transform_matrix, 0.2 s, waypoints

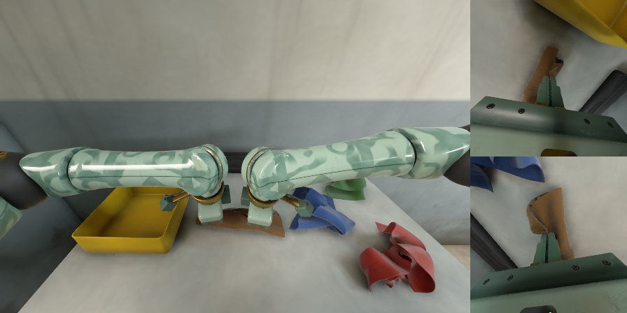R 509 -61 886, 34 -2 -94, -92 20 -33, 2. L 516 54 886, 33 -2 -94, 94 14 33, 2. Base. Head 0 32. Camera 226 0 1244, 85 0 -52, 0 -100 0
right matrix: -0.200 -0.921 0.336 0.509 -0.979 0.204 -0.022 -0.061 -0.048 -0.333 -0.942 0.886; gripper: 0.002
left matrix: -0.126 0.935 0.331 0.516 0.990 0.141 -0.021 0.054 -0.066 0.325 -0.943 0.886; gripper: 0.002
base: 0.000 0.000 0.000
head: 0.000 0.551

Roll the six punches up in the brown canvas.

right matrix: -0.198 -0.912 0.359 0.503 -0.979 0.204 -0.022 -0.061 -0.054 -0.356 -0.933 0.885; gripper: 0.000
left matrix: -0.124 0.926 0.355 0.510 0.990 0.141 -0.021 0.054 -0.069 0.349 -0.935 0.886; gripper: 0.003
head: -0.002 0.551
